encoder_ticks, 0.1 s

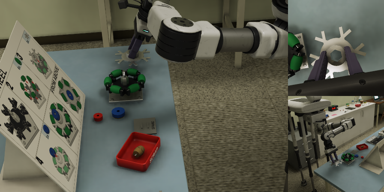R joints -29 105 86 122 101 87 -95, 674 -220 66, 44 0 -90, 0 -100 0, 35. Torso joints 493. Base. Camera 644 1114 810, 0 -82 -57, -100 4 -6
1713,3241,3029,3441,3201,3038,970,35,493,0,0,2048

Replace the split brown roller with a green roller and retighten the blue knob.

1652,3266,2965,3441,3147,3053,1027,0,493,0,0,2048
